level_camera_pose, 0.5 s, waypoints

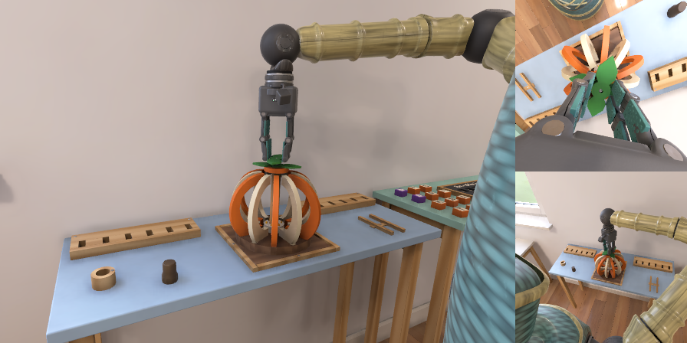R 48 128 715, 1 100 -1, -97 1 22, 31. Camera 348, 1 24 97, 100 -3 0
R512532429501600499403501522031

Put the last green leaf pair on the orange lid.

R512535429501600499403501522000
